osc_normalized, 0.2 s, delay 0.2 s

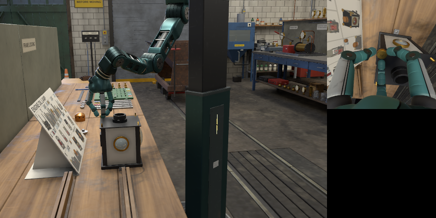R 25 539 188, 0 -1 -100, -85 -52 1, 28, tips 0 -22 152, 19 11 152, -19 11 152. Base. Camera -1067 1308 517, 67 -70 -23, -72 -69 -1

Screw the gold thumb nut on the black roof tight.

[0.002, 0.000, 0.002, 0.002, 0.012, 0.596, 0.59, 0.000, 0.000, 0.000, 0.006, -0.003, 0.003, 0.000, 0.000, 0.000, 0.000, 0.000, 0.000]
